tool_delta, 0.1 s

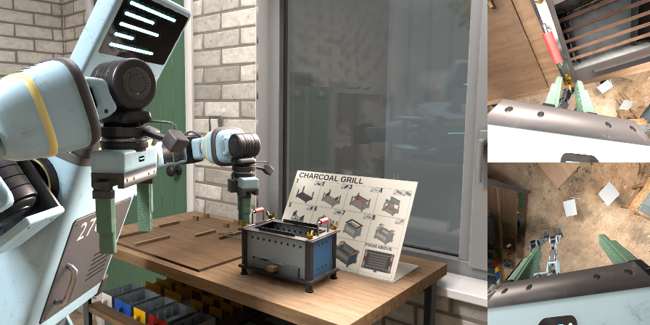R -165 177 683, 1 100 0, -20 0 -98, 110. L 0 315 1386, 0 100 1, 34 1 -94, 26. Base. Camera 482, 0 11 99, 100 0 0

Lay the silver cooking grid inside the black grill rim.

R500500500 L503485470500500498500 B500500500
